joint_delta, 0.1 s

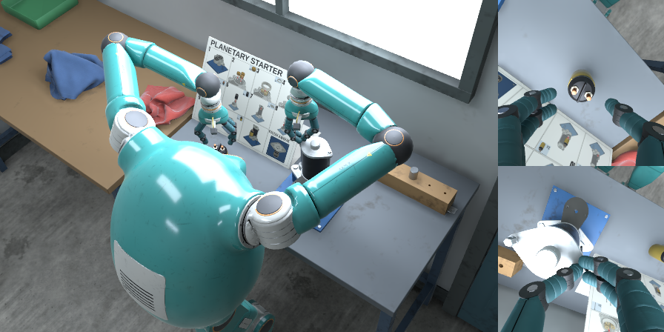R joints 102 48 -65 112 101 -96 -32, 386 -60 237, 0 0 -100, -48 87 0, 0, tips 0 -6 145, 12 5 145, -12 9 146. L joints 84 78 -73 140 -93 81 -148, 308 210 122, 1 0 -100, -65 76 0, 62, tips 0 40 146, 12 -39 147, -12 -39 147. Torso joints 467. Base. Camera -500 -706 1465, 45 44 -78, 63 -77 -8

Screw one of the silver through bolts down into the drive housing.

R512498484498504514801500t500504499i500500500m500496498 L500501500499500500499501t500500500i500500500m500499500
